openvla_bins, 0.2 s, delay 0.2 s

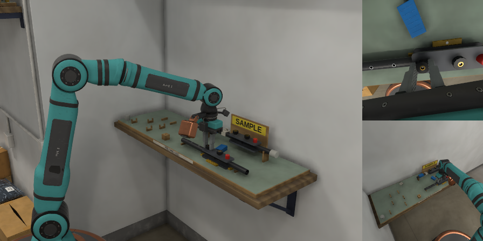R 117 107 1611, 0 94 33, 69 24 -68, 23. Camera 710, 0 -94 -33

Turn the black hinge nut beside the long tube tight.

128 128 128 128 128 128 0
